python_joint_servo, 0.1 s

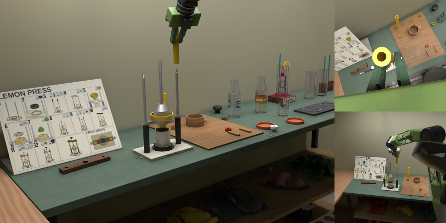R joints -9 13 102 -38 52 79, 778 -1 403, 37 -43 -82, -76 -65 0, 20. Torso joints 560. Base. Camera 395 1438 536, 27 -93 -25, -96 -27 -3
arm.servo_j([-0.163, 0.224, 1.780, -0.666, 0.908, 1.381])
arm.gripper.move(0.020)
torso.move(0.560)
base.move(0.000, 0.000, 0.000)

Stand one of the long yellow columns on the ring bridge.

arm.servo_j([-0.161, 0.229, 1.795, -0.677, 0.891, 1.397])
arm.gripper.move(0.010)
